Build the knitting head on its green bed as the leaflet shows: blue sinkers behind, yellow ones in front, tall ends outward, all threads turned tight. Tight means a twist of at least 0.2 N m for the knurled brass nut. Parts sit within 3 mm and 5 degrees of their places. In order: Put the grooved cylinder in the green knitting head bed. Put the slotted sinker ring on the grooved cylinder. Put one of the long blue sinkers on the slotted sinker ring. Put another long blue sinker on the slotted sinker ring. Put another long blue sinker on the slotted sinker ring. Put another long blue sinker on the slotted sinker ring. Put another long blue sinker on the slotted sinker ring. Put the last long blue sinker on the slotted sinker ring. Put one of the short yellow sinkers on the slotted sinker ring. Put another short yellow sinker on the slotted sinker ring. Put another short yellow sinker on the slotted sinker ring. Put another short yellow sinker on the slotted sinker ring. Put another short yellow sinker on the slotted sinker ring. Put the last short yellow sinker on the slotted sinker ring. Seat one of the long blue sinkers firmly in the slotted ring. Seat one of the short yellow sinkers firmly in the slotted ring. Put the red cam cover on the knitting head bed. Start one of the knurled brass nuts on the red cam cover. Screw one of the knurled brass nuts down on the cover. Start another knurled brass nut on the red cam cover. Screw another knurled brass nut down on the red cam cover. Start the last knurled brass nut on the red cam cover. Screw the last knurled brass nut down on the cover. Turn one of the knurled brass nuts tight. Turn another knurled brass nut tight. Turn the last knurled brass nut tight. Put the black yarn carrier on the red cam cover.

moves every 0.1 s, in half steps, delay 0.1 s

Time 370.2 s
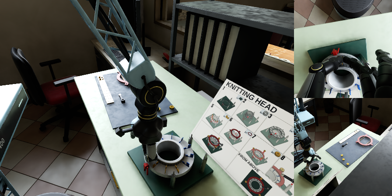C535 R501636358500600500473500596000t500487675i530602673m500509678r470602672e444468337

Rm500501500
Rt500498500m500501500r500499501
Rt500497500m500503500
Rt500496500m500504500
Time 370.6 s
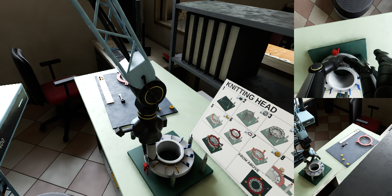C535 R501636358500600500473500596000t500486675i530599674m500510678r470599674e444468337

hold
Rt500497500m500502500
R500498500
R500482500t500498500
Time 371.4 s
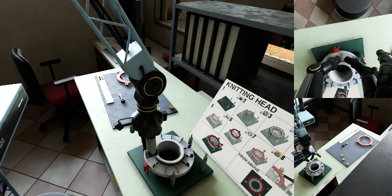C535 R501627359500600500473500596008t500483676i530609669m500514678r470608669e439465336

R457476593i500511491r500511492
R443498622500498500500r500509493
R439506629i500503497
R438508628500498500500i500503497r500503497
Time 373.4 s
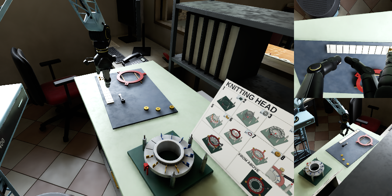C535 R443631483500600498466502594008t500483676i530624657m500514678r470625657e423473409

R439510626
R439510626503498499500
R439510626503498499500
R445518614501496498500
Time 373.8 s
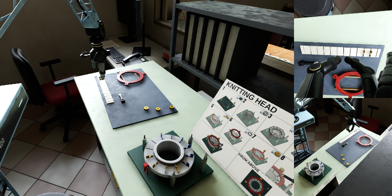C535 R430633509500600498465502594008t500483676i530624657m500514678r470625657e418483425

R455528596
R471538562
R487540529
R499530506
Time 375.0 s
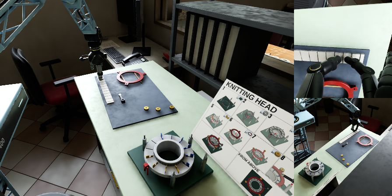C535 R422647526501600498463502593008t500483676i530624657m500514678r470625657e414500441

hold
R501500498
hold
Rt500501500m500499500
Rt500504500m500496500
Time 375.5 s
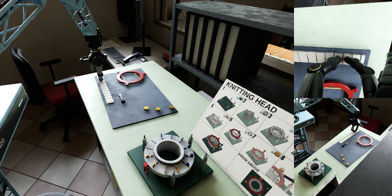C535 R422648526500600499463501593007t500483676i530624657m500514678r470625657e414501442

hold
Rt500504500m500496500
Rt500504500m500496500
Rt500504500m500496500
Rt500502499i500499501m500496498
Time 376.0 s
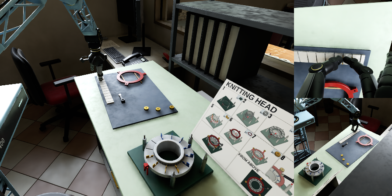C535 R422648526500600499463501593000t500487676i530624657m500510678r470625657e414501442

Rt500506497i500494505m500490495r500496503
Rt500509495i500493506m500484492r500492507
Rt500510495i500492506m500484492r500492507
R498496499t500510495i500492506m500484492r500492506
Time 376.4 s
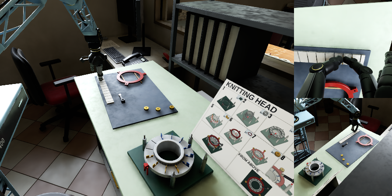C535 R422648526500600499463501593000t500488675i530620661m500508677r470621660e414501442

R498478499t500510496i500492506r500492506
R501456498i500492505r500493505
R504438493i500492505r500492505
R510434481500502500500i500492505r500493505
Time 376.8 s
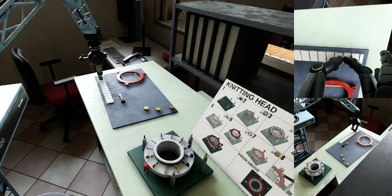C535 R422644526500600499463501593000t500489675i530611667m500508677r470612667e414498440

R530440445500506500500i500492505r500494504
R548452408500510500500i500492505r500495503
R559466382499514502500i500492504r500500499
R563478375499514502500r500500499
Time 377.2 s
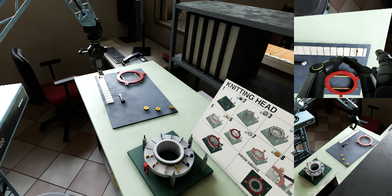C535 R427632516501600500467501594000t500489675i530602673m500508677r470604673e415486430

R566484374497514501500m500484493r500498501
R565484371498516499500i500497501r500494503
R564482373500516500500
R564484373499514502500
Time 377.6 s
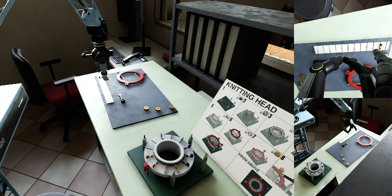C535 R440628491501600500477500597000t500489675i530596676m500508677r470602673e419474414

R566484374497514501500r500496502
R564486373497514501500
R562484372497514501500
R565484371500514500500
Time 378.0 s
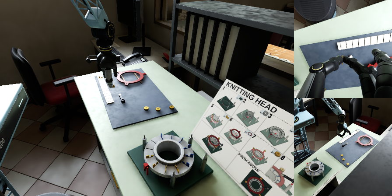C535 R453625465500600500487500599000t500489675i530594676m500508677r470597676e422466397

R567484372500516500500
R564484373499516502500
R563484375497514501500
R566484374498514499500
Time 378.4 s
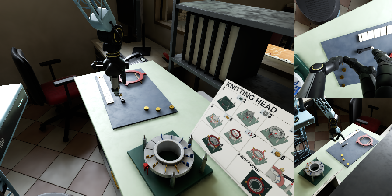C535 R466621439500600500497500600000t500489675i530594676m500508677r470596676e424460381

R564484373498514499500
R564484373500514500500
R564486373499514502500
R564484373499516502500
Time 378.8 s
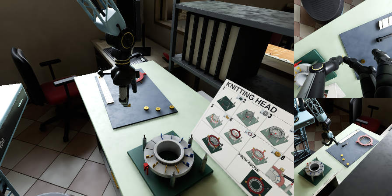C535 R479618413500600500507500600000t500489675i530594676m500508677r470596676e425457367

R565484376498516499500
R563486375498514499500
R563498375498514499500
R561514383500514500500
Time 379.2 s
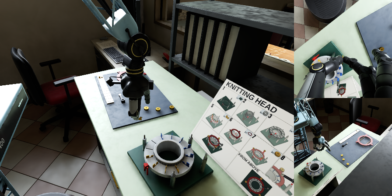C535 R492615387500600500518500598000t500489675i530594676m500508677r470596676e426456355

R546548416500510500500
R523578453
R509578484498502499500
R502556496
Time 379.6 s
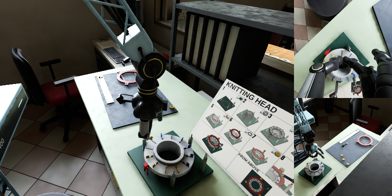C535 R502623369499600501524499597000t500489675i530594676m500508677r470596676e436462347

R499526502
R498510504
hold
hold
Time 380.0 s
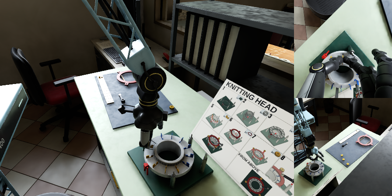C535 R502631369500600500525500597000t500489675i530594676m500508677r470596676e441465349

hold
R498504499
R498508499500498500500
R498510499
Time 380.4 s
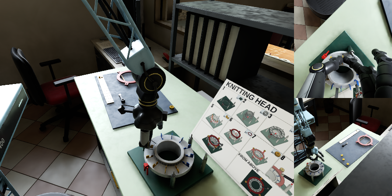C535 R502632369500600500525500597000t500489675i530594676m500508677r470596676e441466349

R500508500
R499508502
R499506502
R500508500
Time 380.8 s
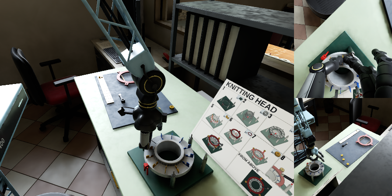C535 R502633369500600500524500597000t500489675i530594676m500508677r470596676e442466349

R499510497
R499510497
hold
hold
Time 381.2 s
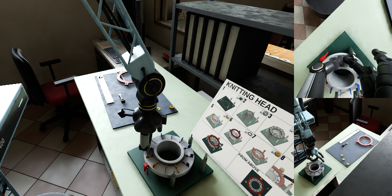C535 R502635368500600500524500597000t500489675i530594676m500508677r470596676e443467349

hold
Rt500509496m500486493r500499500
Rt500507497m500489495
Rt500505498m500491496r500499500
Rt500504498m500493497
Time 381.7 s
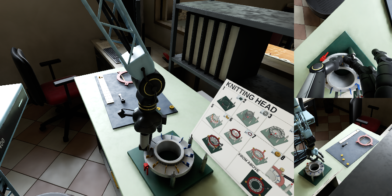C535 R501635368500600500524500597000t500489675i530594676m500508677r470595676e443467349

Rt500503499i500502499m500494498r500501499
Ri500504498r500504498
Rt500502499m500496498
Rt500501499i500500501m500498499r500501500
Rt500500499i500497501m500500499r500497501
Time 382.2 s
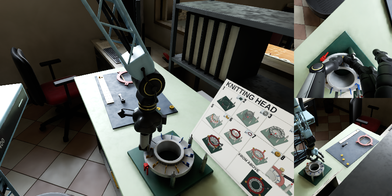C535 R501635368500600500524500597000t500488676i530597675m500509678r470597675e443467349

Rt500499500
Rm500501500
Rt500499500m500501500
Rt500497500m500503500
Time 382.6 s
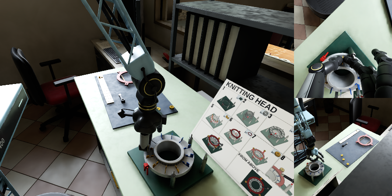C535 R501635368500600500524500597000t500487675i530594676m500510678r470594676e443467349

Rm500503500
Ri500506498r500506498
Ri500518491m500502500r500518491
R500496500i500518490r500518490
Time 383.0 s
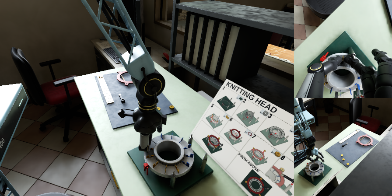C535 R501635368500600500524500597005t500484675i530595676m500513678r470595676e443467349

R500480500i500516490r500516490
R500458500t500499500i500515489r500515489
R500440500i500512491r500512491
R498432504i500508493r500508493
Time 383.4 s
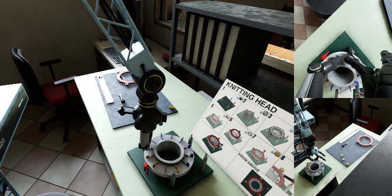C535 R502631368500600500524500597007t500484675i530616664m500514678r470616664e441465348

R488420526500498500500i500504496
R473416554500494500500i500502498r500502498
R455446587499490502500
R445488611499488502500
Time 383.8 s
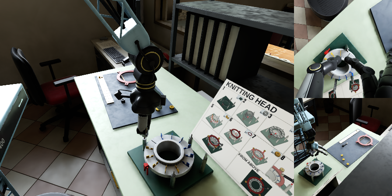C535 R499615373501600500522499597008t500483676i530624657m500514678r470624658e428457349

R442514621499488502500
R438518623500486500500
R436516622500486500500
R439518622500486500500
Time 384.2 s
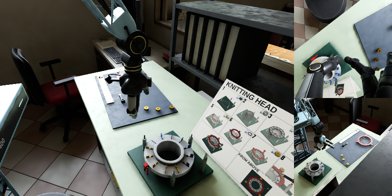C535 R488615397500600500514500599008t500483675i530625657m500514678r470625657e425456359

R441518622502488501500
R439518622502488501500
R437516621502486501500
R438518623500486500500
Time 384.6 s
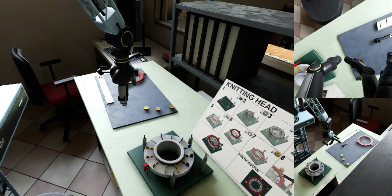C535 R475619422500600499505501600008t500483675i530624657m500514678r470625657e425458372

R439516622500486500500
R439518622500486500500
R439516622502486501500
R439518622502486501500
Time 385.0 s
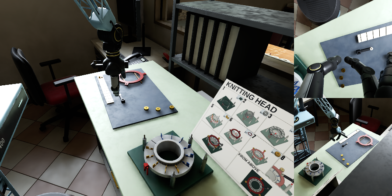C535 R463622447500600499495501600008t500483675i530624657m500514678r470625657e424462387

R439516622503488499500
R439516622501488498500
R437516621500486500500
R439518622500486500500
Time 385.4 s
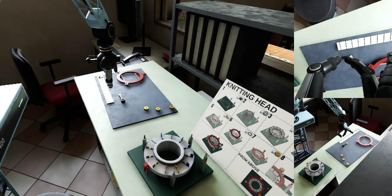C535 R450626472500600498486502599008t500483675i530624657m500514678r470625657e422469402

R439518622502486501500e479542577
R439518622503486499500e476546578
R439516622503486499500
R440518620501488498500
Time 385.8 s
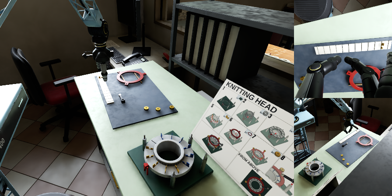C535 R437630497500600498476502597008t500483675i530624657m500514678r470625657e419478419

R439516622503488499500
R438518619503486499500
R448526604502488501500
R461538581500490500500
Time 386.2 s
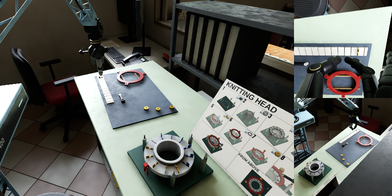C535 R425633522500600498467502595008t500483675i530624657m500514678r470625657e414490434

R477544547
R490540519503498499500
R499522502
R501508498
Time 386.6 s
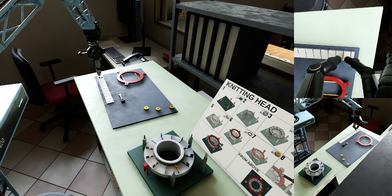C535 R419641533500600497463503593008t500483675i530624657m500514678r470625657e411501443

hold
hold
hold
hold
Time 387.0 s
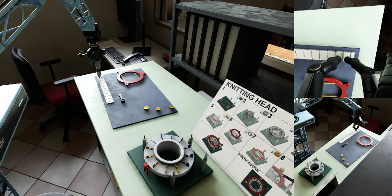C535 R419642533500600498463502593008t500483675i530624657m500514678r470625657e412502444

R500510500
R503522499
R503528499
R502524501
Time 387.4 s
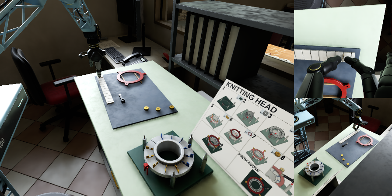C535 R419645533500600498463502593008t500483675i530624657m500514678r470625657e412503444

R500512500
hold
hold
hold
hold
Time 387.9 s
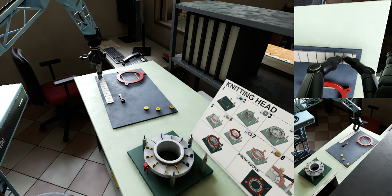C535 R420648533500600499463502593008t500483675i530624657m500514678r470625657e412505445

Rt500503500m500498500
Rt500504500m500496500
hold
Rt500504500m500496500
Rt500504500m500496500
Rt500504500m500496500
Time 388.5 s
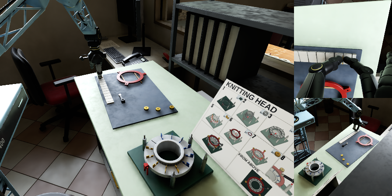C535 R420648533500600499463502593000t500487676i530624657m500510678r470625657e412505445

Rt500502499i500499501m500497498r500499501
Rt500505497i500495504m500490495r500494505
Rt500509495i500493506m500484492r500493506
Rt500510495i500492506r500493506
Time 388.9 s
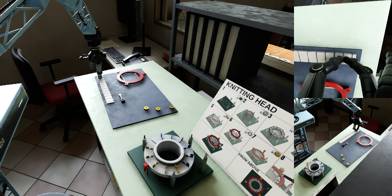C535 R420648533500600499463502593000t500488675i530622659m500509677r470622659e412505445

R500488500i500492506m500484493r500492506
R500468500i500492506r500492506
R504450493500502500500i500492505r500492506
R511444479500504500500i500492505r500492505
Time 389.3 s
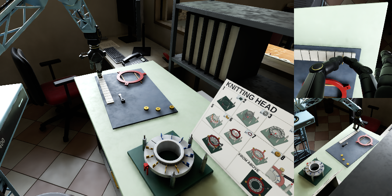C535 R420644533500600498463502593000t500489675i530613666m500508677r470613666e412503444

R528452452500510500500i500492505r500492505
R548466415500518500500i500492505r500492505
R565476388500524500500i500492504r500492504
R569480376500526500500i500491504
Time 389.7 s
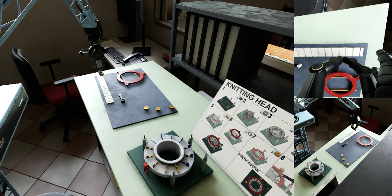C535 R426635521501600499472501596000t500489675i530603672m500508677r470604672e413493436

R569480376499526502500i500493504r500496502
R569480376499526502500r500495502
R571480377499526502500
R570480379500526500500
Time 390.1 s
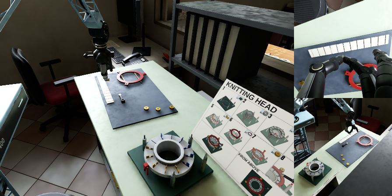C535 R441631496500600500490500599000t500489675i530596676m500508677r470597675e418480421

R570480379498526499500
R569480376497526501500
R568480378499526502500
R571480377499526502500
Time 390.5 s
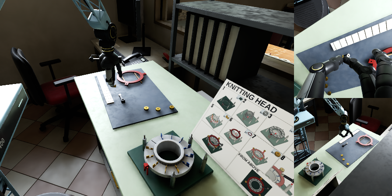C535 R455627471500600500509500600000t500489675i530595677m500508677r470595676e422470406

R570480379500526500500
R568480378498526499500
R568480378498526499500
R568480378497526501500
